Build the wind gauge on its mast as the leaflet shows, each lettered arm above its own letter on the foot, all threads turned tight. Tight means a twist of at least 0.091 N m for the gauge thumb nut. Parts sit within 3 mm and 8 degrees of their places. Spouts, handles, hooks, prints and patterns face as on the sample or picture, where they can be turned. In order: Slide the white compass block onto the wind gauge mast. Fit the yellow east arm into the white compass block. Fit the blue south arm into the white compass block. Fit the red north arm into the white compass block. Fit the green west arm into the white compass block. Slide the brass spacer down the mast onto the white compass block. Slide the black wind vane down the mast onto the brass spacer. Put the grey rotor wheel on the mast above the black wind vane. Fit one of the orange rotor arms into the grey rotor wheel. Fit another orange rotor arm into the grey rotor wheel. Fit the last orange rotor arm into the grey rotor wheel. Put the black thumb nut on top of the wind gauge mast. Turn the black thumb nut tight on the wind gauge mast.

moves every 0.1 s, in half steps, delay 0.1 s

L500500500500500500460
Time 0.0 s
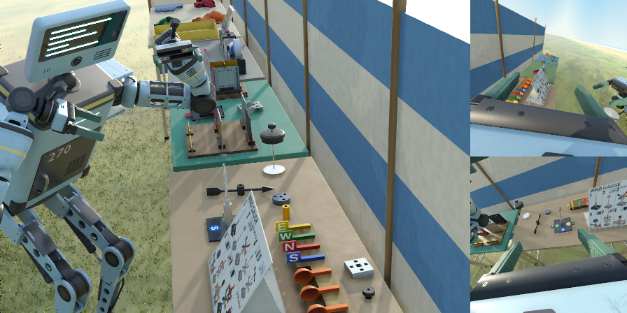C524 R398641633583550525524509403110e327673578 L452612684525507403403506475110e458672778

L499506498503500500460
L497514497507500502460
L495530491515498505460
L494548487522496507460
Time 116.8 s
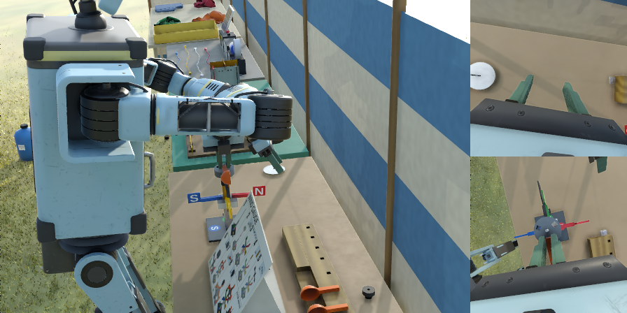C524 R480677636496594535600501509011e509610547 L522707691550587499498500400060e429631720

L502498500
L500500500
hold
hold
R500504498506500499500
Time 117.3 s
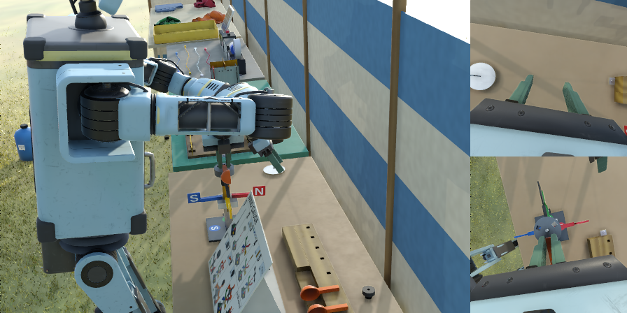C524 R480677636496594535600501509011e509609547 L523706691550587499498500400060e429631720

R501506496512500500500
R501508496510500502500
R500508498504500501500
R500512498
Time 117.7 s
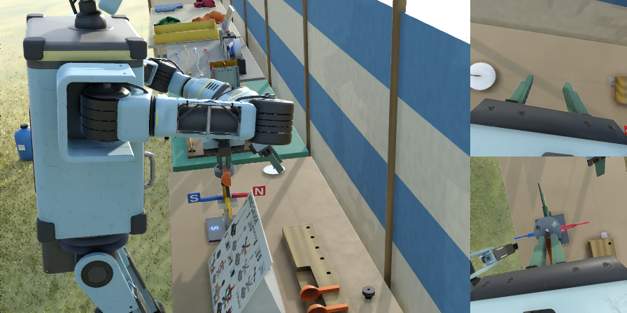C524 R480677636496591541600501509011e509612544 L523706691550586499498500400060e429631720

R500516500
R500520500
R500522500
R500522500
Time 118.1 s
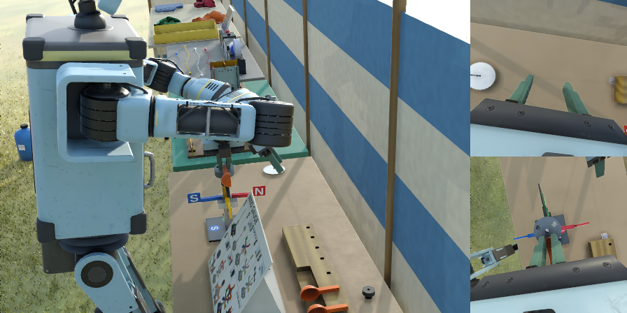C524 R480678636496591542600500509011e509612543 L522707690550587499498500400060e429631720

R500522500
hold
hold
R500524498496500501500
R500528498493500503500
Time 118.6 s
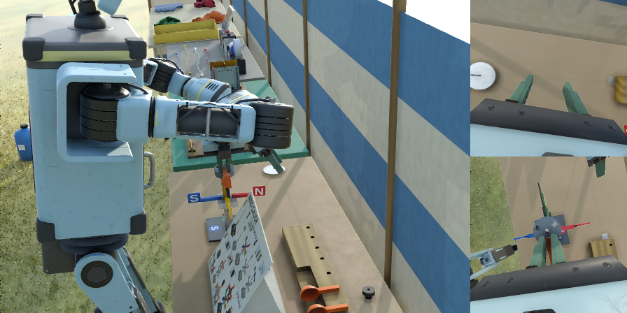C524 R480679636496591542600500509011e509613543 L522707690550587499498500400060e429631720

hold
hold
R500516500488500500500
R500506500484500499500
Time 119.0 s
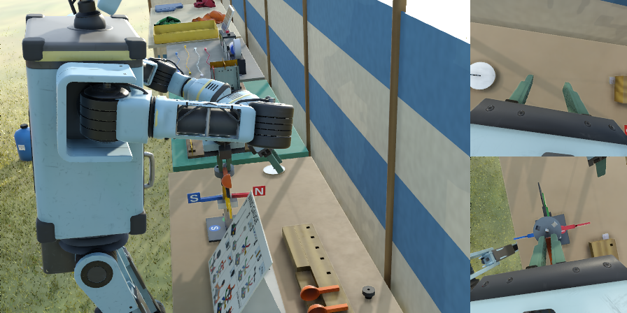C524 R480679636495591541600501509011e509612545 L522707690550587499498500400060e429631720

R500506500486500499500
R498506500
hold
hold
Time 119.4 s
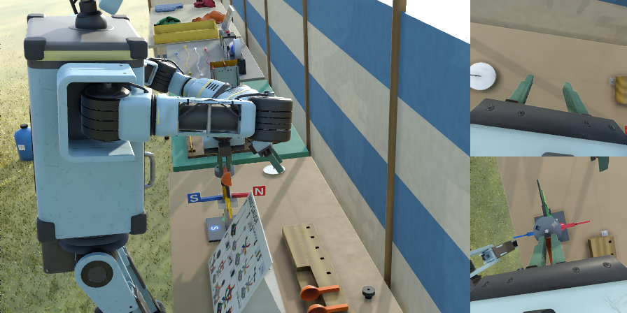C524 R480678636496594535600501509011e509611547 L523706691550587499498500400060e429631720

hold
R500500500500500500500
hold
hold
hold
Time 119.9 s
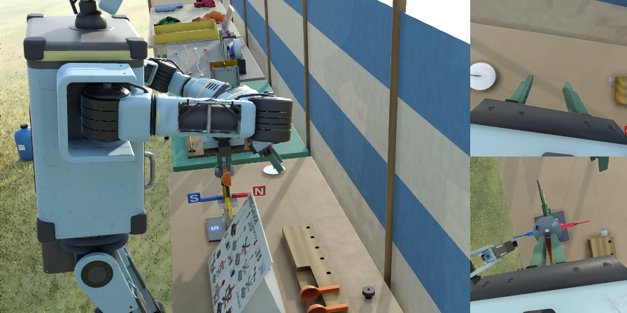C524 R480678636496594535600501509011e509611547 L523706691550587499498500400060e429631720

R500500500500500500517 L491502504500498500500
L479502512500496500500
R499490494498500500500 L459502523500492500500
R503478486498502500500 L446500531500490500500
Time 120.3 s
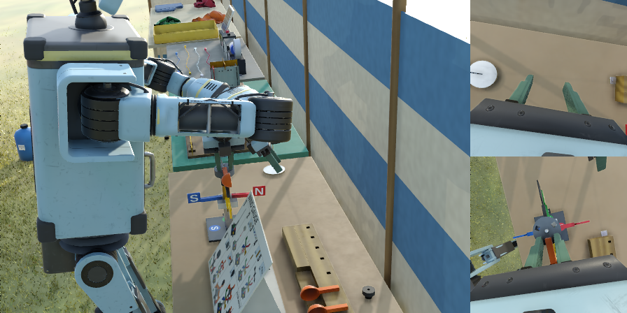C524 R480678636496594535600501509028e509610547 L520706692550586500500500400060e425631722

R522464469498512500500 L437500535500488502500
R544460451500524500500 L439502533500488502500
R562472438500534500500 L455500524500492500500
R574492432500538500508 L473500513500494500500
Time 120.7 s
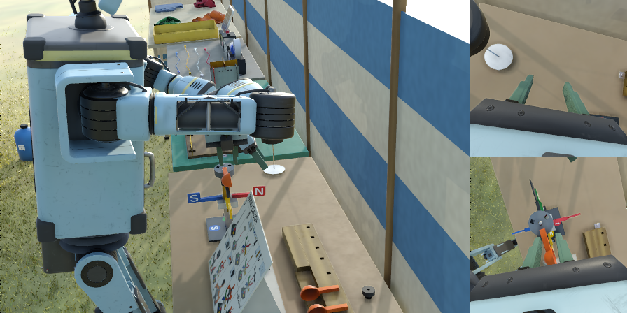C524 R486670628501594535600501497028e511606536 L507706700550587504509500400060e414628727

R578506431500538500500e500494425 L489502506
R580514431498536500500e497496428
R578518431498536500500e492502431
R574522430500538500500e488506433
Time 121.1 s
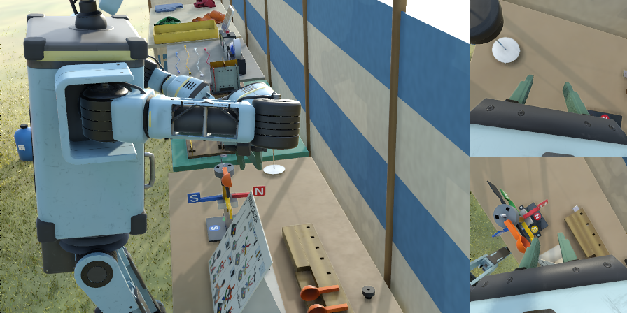C524 R503672613510594533595500469036e510605519 L504707701550587505511500401060e412628728

R570524428500538500500
R567526423498538500500
R565530423498538498500
R561532422500538498500
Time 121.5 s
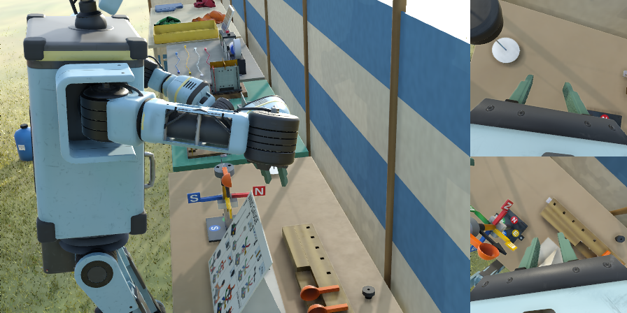C524 R519677597519594528582500443036e507607506 L504706701550587505510500401060e413628728

R558534419500538500500e477508447
R554534418500536500500e479504451
R550536416498536498500
R546540415498538498500
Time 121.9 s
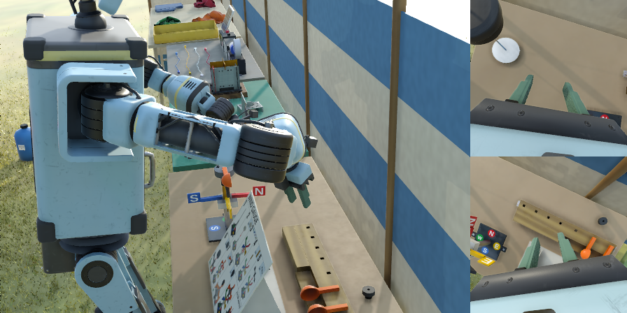C524 R531684579527594522563500423036e502610495 L504707701550587505510500401060e413628728

R544540417500538498500 L500498500
R540544416500538500500
R536548415500538500500e479512472
R533552419500536498500e482512478
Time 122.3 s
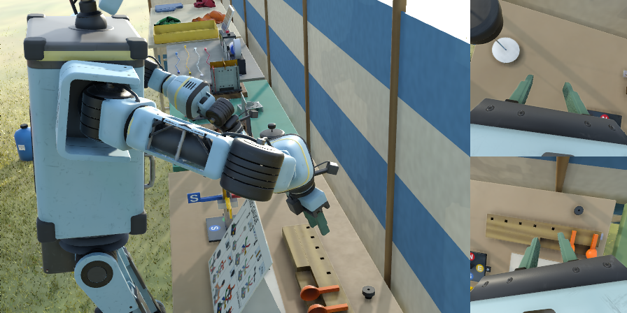C524 R540693561532594513538499408036e496613487 L504706701550587505510500401060e412628728

R528562428500536498500e486520487
R521566443500532500500
R512556466498520500500
R505538487498510500500
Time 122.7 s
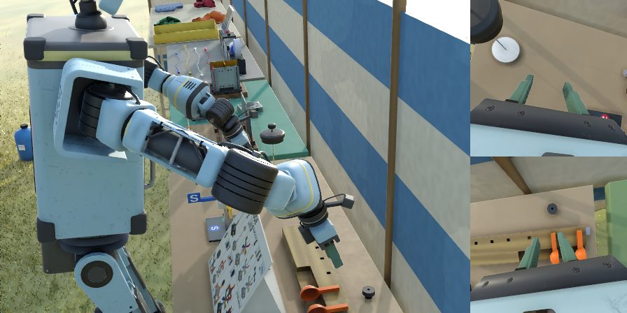C524 R546707546535594505514499401036e494618486 L504707701550587505510500401060e413628728

R500520498
hold
R500500500
hold
hold
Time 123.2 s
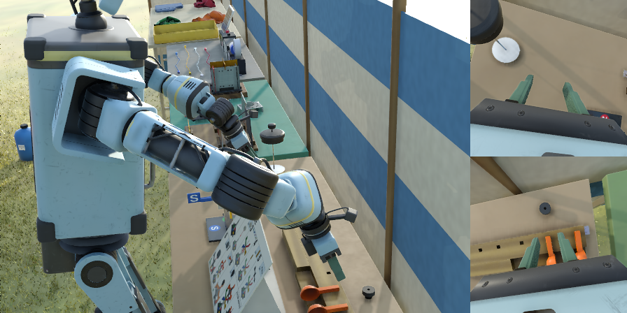C524 R546710546535594503512499401036e494619487 L504706701550587505510500401060e413628728

R499510504502502498500
R497522506502504498490
R497538506502504500500
R499546506502504500500
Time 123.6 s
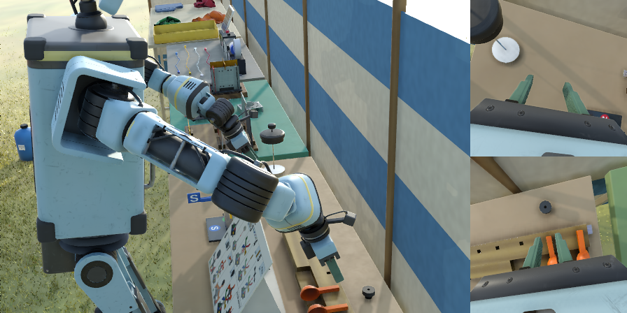C524 R546715546536593503510500400026e494622488 L504706701550587505510500401060e413628728

R499540504
R498528502
R498516500
R500506500
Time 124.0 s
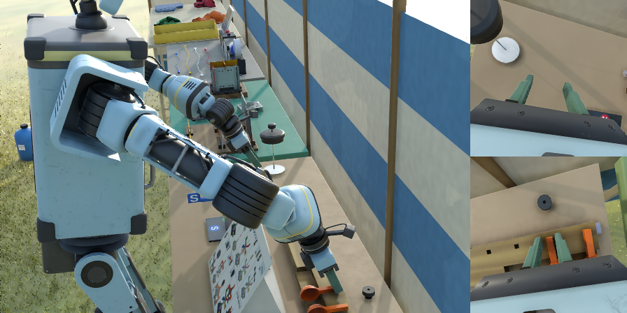C524 R545722547536593504509501400026e494626491 L504706701550587505510500401060e413628728

hold
R500498500500500500474
R500500500
hold
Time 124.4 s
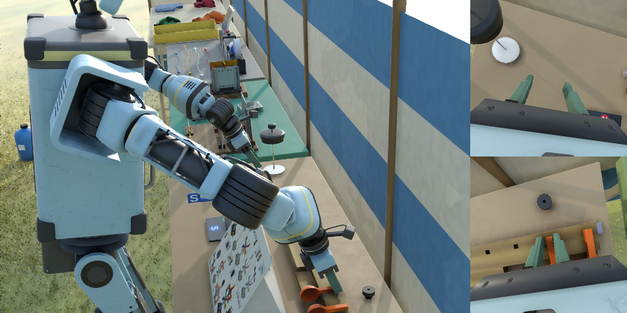C524 R545722547536593503509500400012e494626491 L504706701550587505510500401060e413628728

hold
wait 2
R500486500
R500470502500496500500e504478491
R501454508500486500500
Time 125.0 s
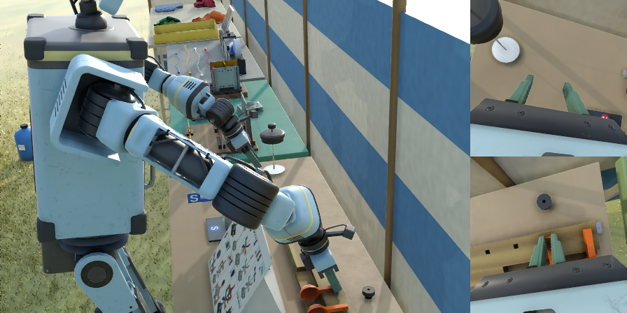C524 R545720547536593504509500400011e494624490 L504707701550587505510500401060e413628728

R497450514500474500500
R492454519500468500500
R491462527500464500500
R490466533500462500500
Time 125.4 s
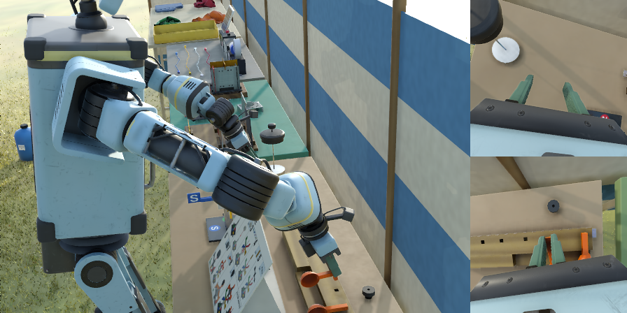C524 R544710550535593511528500404011e495618487 L504706701550587505510500401060e413628728

R490470533500462500500
R489472535500462500500
R489474537500462502500e511478508
R487474538500464502500e512478510
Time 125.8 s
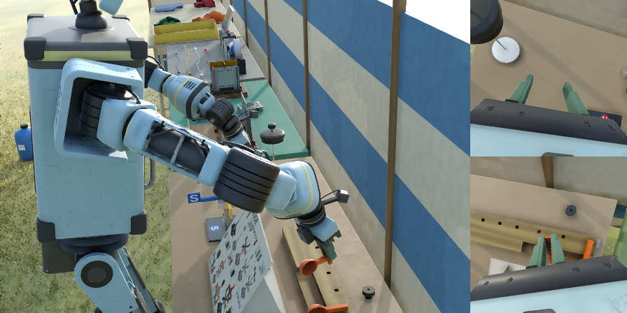C524 R542703558531593520555500416011e496614487 L504706701550587505510500401060e413628728

R487474536500464500500e512480510
R485478536500462500500
R487476538500462500500
R487476538500462500500
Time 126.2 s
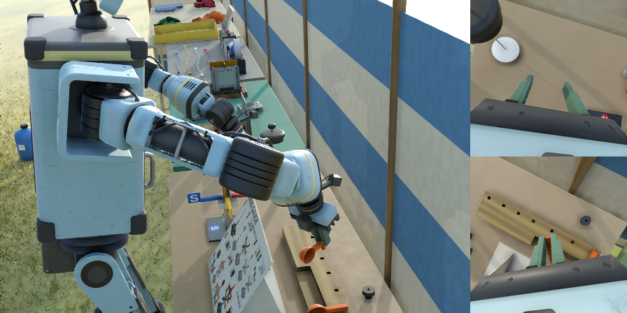C524 R539698566524593527576500434011e499610490 L504707701550587505510500401060e413628728

R487478538500462500500
R485480538500462502500
R483478539500462502500
R483478538500464500500
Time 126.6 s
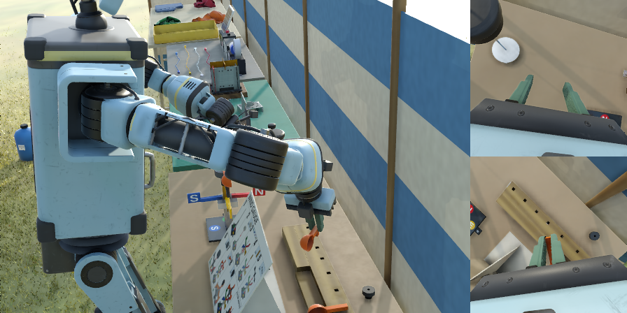C524 R536693574515593533591500459011e501608493 L504706701550587505510500401060e413628728

R483480538500464500500
R483480538500462500500
R483480539500462500500
R483480538500462500500
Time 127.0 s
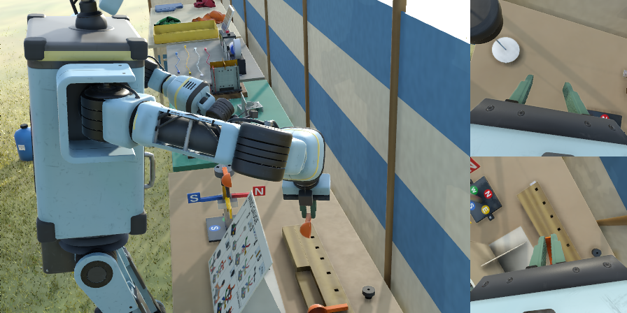C524 R532688583505593536599500486011e504607498 L504706701550587505510500401060e413628728

R481480537498462500500
R481482537498464500500
R481482539500464500500
R479482537500462500500e512492535
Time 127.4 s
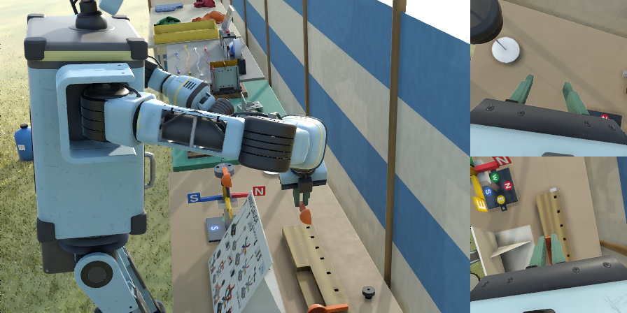C524 R528684591495594535599500514011e507606505 L504706701550587505510500401060e413628728

R479482537500462500500e511490537
R477482536500462500500
R475484536500462500500
R477484536500464500500
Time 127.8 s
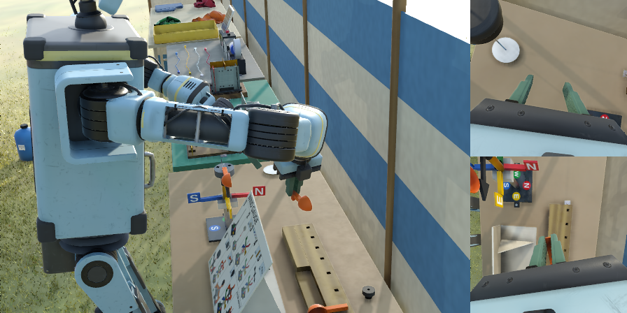C524 R523680599486594532591500541011e509605513 L504707701550587505510500401060e413628728

R477484536500464500500
R475484536500462500500
R475484536498462500500
R475484536498464500500
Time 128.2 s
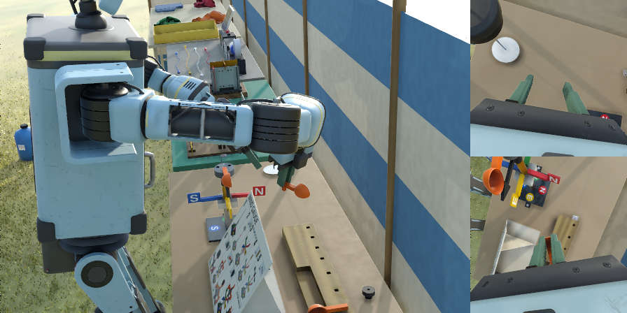C524 R518677607477594527576500565011e511605523 L504706701550587505510500401060e413628728

R473484536500464500500
R471486533500462500500
R471486533500462500500
R471486535500462500500
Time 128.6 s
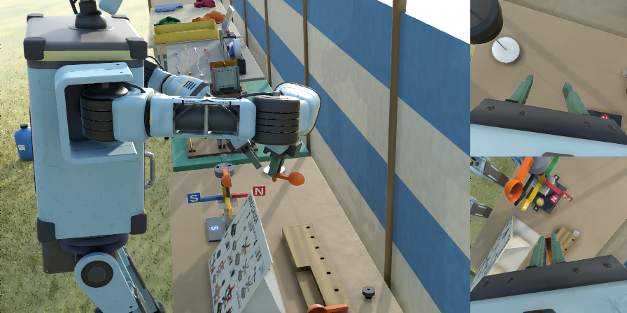C524 R512673615471594519555500584011e511604533 L504706701550587505510500401060e413628728

R471486535500464500500
R471488533500464500500
R469488533500462500500
R467488533500462500500
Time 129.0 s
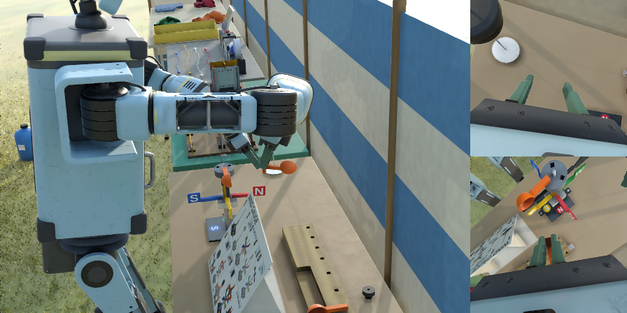C524 R505671622467594510529500596011e511604544 L504706701550587505510500401060e413628728

R469488533498464500500
R469490533498464500500
R467492533500462500500
R466492532500462500500
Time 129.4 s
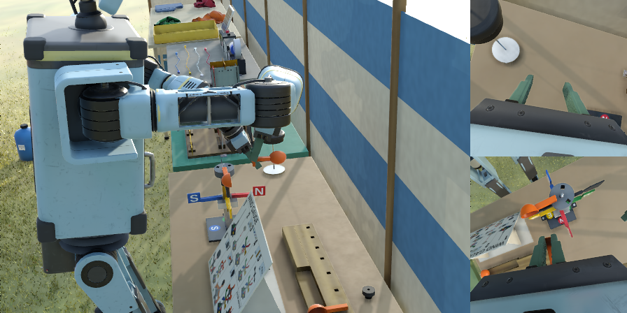C524 R498668629465594500501500600011e508604556 L504706701550587505510500401060e413628728

R466494530500462500500
R466494530500464500500
R466496532500464500500
R466500532500462498500
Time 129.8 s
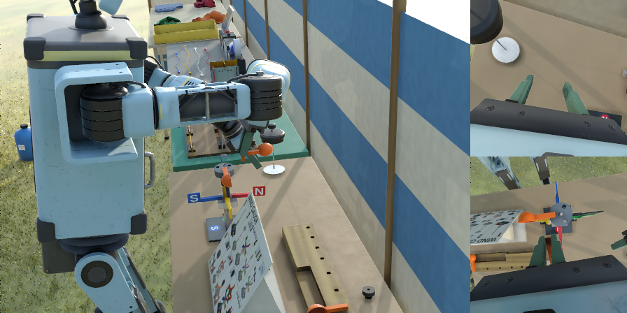C524 R491667636467594490473500596011e504604567 L504706701550587505510500401060e413628728

R466506530500462498500
R471514525500464500500
R476522520500468500500
R486524512500478500500
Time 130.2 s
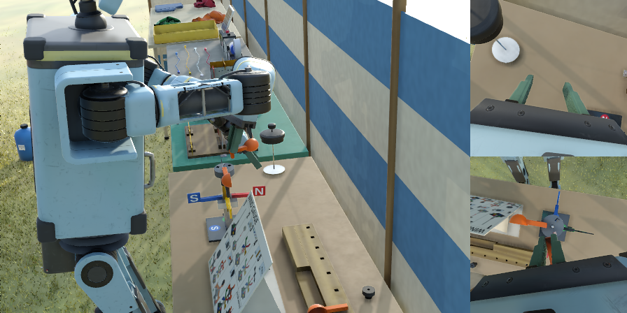C524 R484669642471594482448500585011e498605578 L504706701550587505510500401060e413628728

R493520507500486500500
R497512504
hold
hold
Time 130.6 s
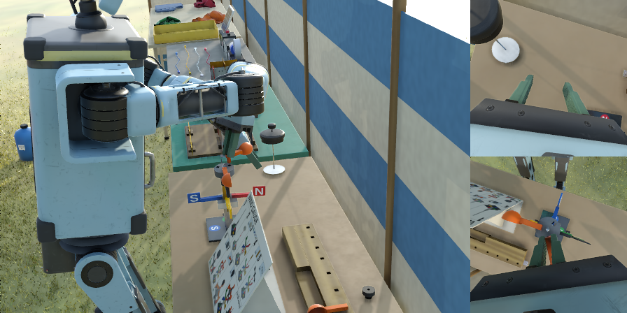C524 R483673644473594479440500580011e496607580 L504706701550587505510500401060e413628728

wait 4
R500502498
R498506498500504502500
R500510498
R502510498
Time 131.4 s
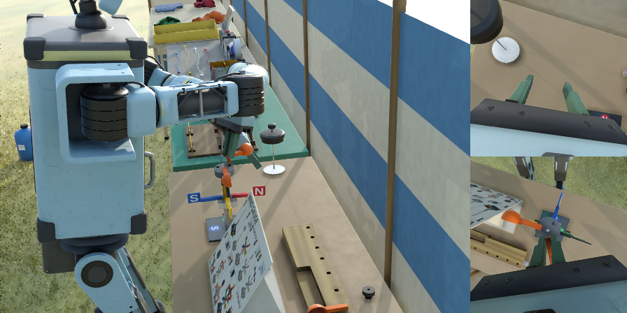C524 R483673643472594480442500581011e496608579 L504706701550587505510500401060e412628728

R502510498
R500512500
R500512500
R500512500
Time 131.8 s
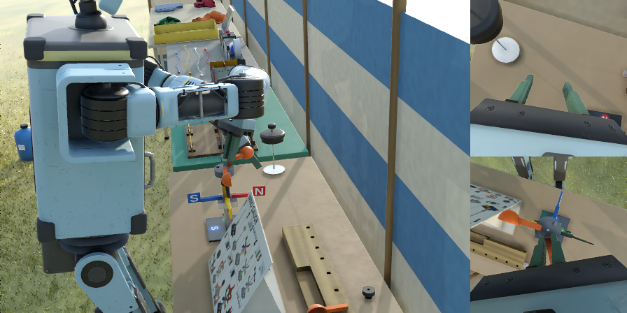C524 R483676643471594480442500581011e496609579 L504706701550587505510500401060e412628728

R500514500
R498516500
R498520500
R498520500
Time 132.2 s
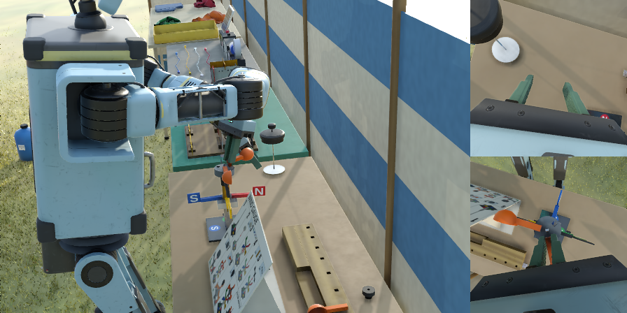C524 R483677643471594480442500581011e495610580 L504707701550587505510500401060e413628728

R500520498
R500520498
R500498500 L500500500
hold
